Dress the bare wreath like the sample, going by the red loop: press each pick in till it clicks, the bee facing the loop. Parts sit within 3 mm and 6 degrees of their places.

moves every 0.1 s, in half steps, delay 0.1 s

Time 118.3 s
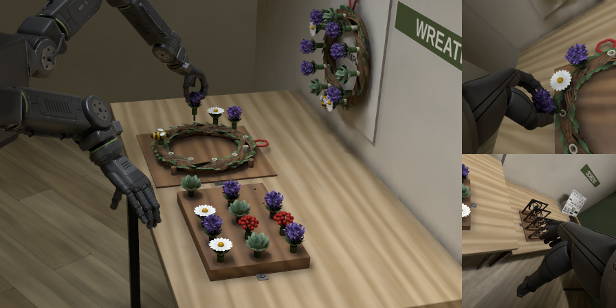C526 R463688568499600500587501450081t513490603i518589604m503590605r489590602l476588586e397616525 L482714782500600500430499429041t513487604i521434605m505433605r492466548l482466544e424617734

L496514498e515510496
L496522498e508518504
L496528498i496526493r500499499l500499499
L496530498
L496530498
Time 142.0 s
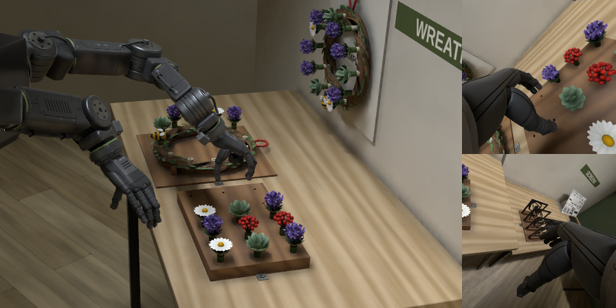C526 R463688568499600500587500450081t513490603i518589604m503590605r489590602l476588586e397616525 L512714654498600500402498479062t512498604i520424605m505424605r492466555l482467550e450663718

L516566461e528508454
L505566486500500497500e512512473
L500556497
L498534501
L497518500
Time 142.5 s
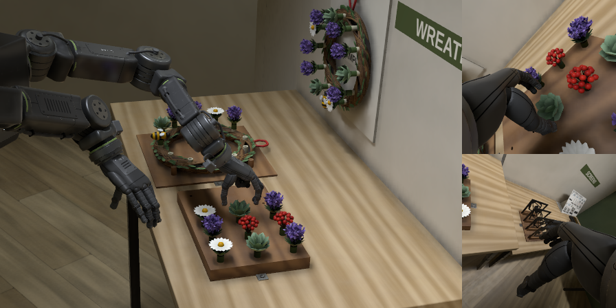C526 R463687568499600500587500450081t513490603i518589604m503590605r489590602l476588586e397615525 L515725648499600500402499479062t512498604i520424605m505424605r492466555l482467550e456666709

hold
hold
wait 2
L497500500t500495500i500506500m500505500
L496502498
L496502498t500495500i500506500m500505500
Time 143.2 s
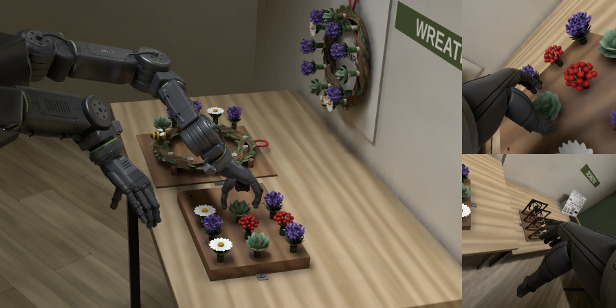C526 R463688568499600500587501450081t513490603i518589604m503590605r489590602l476588586e397615525 L515727648500600500402500479060t512497604i520425605m505425605r492466555l482467550e455666708

Lt500495500i500505500m500505500
Lt500495500i500505500m500505500
Lt500496500i500505500m500505500
Lt500501500i501500500m500505500
L497496500t501491500i500504500
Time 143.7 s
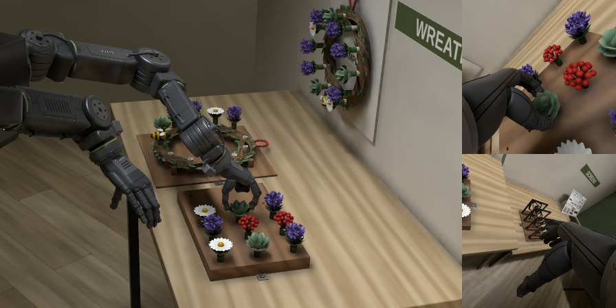C526 R463687568499600500587501450081t513490603i518589604m503590605r489590602l476588586e397615525 L515728647500600500402500479046t512491604i520433605m505432605r492466555l482467550e455667708

L497480500t502472494i499513498m500511497r500500498l500500499
L497462500t504456484i498521495m499519493l500500498
L498442504t505453480i498524493m499522491r500500497
L498430511t505453479i497527492m499525490l500500498
L500430540r500500498l500500498
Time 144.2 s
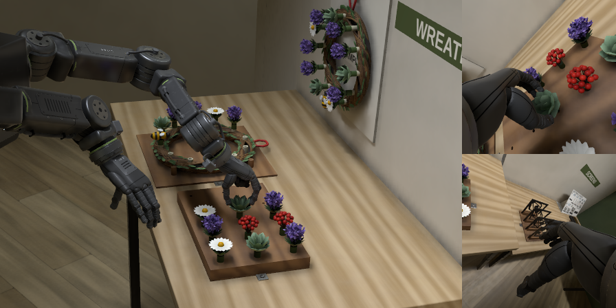C526 R463688568499600500587501450081t513490603i518589604m503590605r489590602l476588586e397615525 L515723648500600500402500479041t513487604i521434605m505434605r492466553l482467548e455665709

L502438573r500500498
L503450608r500500498l501499498
L503462628
L504472639m501524491r500500498l500499498
L505478644
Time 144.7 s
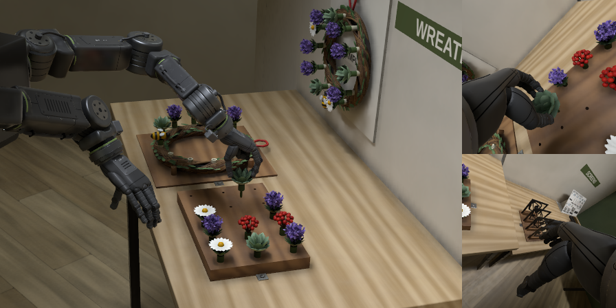C526 R463688568499600500587501450081t513490603i518589604m503590605r489590602l476588586e397615525 L516712663500600500402500479041t513487605i520434605m504434605r492466550l483466545e449658720

L506482645r500500498l500500498
L505486646
L505488646
L505490646r499499499l500499499
L505490646
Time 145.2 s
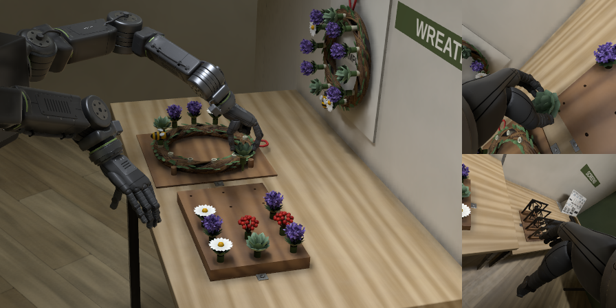C526 R463688568499600500587501450081t513490603i518589604m503590605r489590602l476588586e397615525 L517709689499600500402499479041t513487605i520434605m506434605r492466548l482466543e435649734

L506490645
L506492645502498499500
L505494646r500499499e470486517
L505498646e478494511
L505500646e488502507
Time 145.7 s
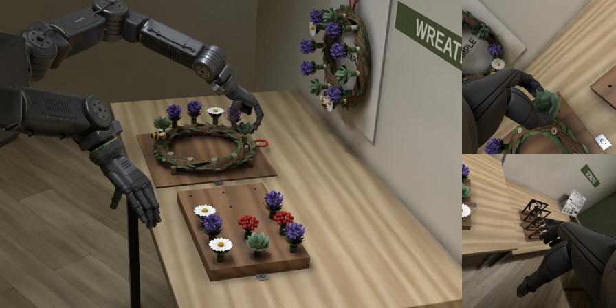C526 R463688568499600500587501450081t513490603i518589604m503590605r489590602l476588586e397615525 L518708722499600500402499479041t513487605i520434605m506434605r491465547l482465542e426643739

L505504646
L505510644
L506520628
L504528609
L501534574
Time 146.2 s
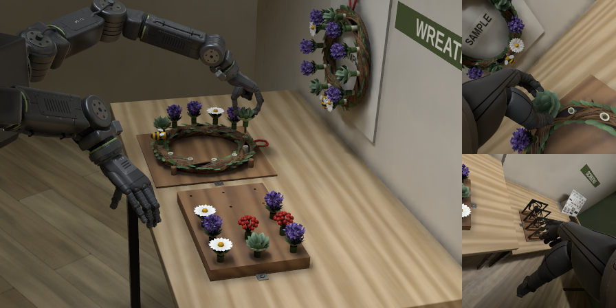C526 R463687568499600500587500450081t513490603i518589604m503590605r489590602l476588586e397616525 L520710751499600499402499478041t513487605i520434605m506434605r491464547l482465542e425644739

L498536541
L498526517
hold
hold
L497500500
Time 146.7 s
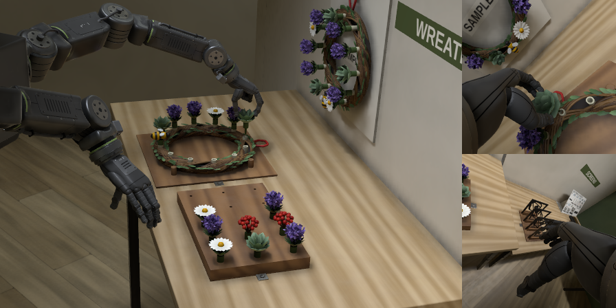C526 R463688568499600500587501450081t513490603i518589604m503590605r489590602l476588586e397616525 L520716761500600500402500478041t513487605i520434605m506434605r491464547l482465542e429647737

hold
hold
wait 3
L496498495
hold
hold
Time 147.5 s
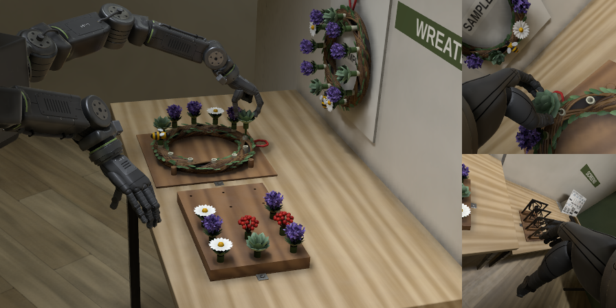C526 R463688568499600500587501450081t513490603i518589604m503590605r489590602l476588586e397616525 L520716761500600500402500478041t513487605i520434605m506434605r491464547l482465542e429647737

hold
L496502498
L495508496
L495518496
L496524498
L497528500
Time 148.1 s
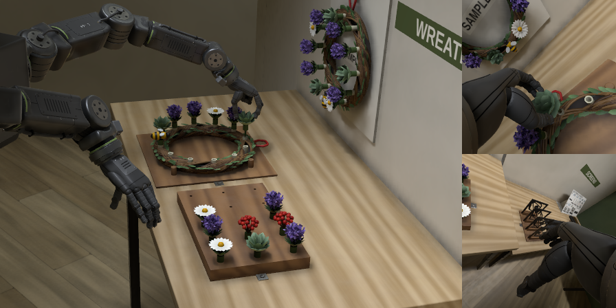C526 R463687568499600500587501450081t513490603i518589604m503590605r489590602l476588586e397616525 L520718760500600500402500478041t513487605i520434605m506434605r491464547l482465542e429648737

L497528500
L496528498
L496528498
L496524498
L498526497
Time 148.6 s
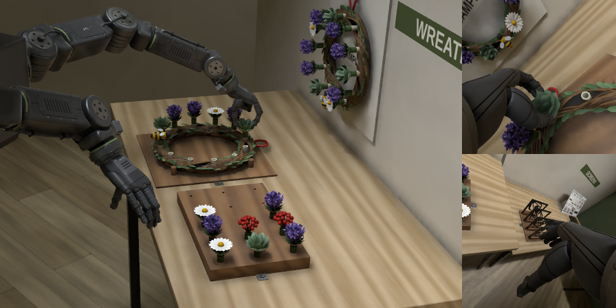C526 R463687568499600500587500450081t513490603i518589604m503590605r489590602l476588586e397616525 L520723760500600500402500478041t512487605i520434605m506434605r491464547l482465542e431650736

L498526497
hold
hold
hold
L498510497t504463488i498520496m499519494
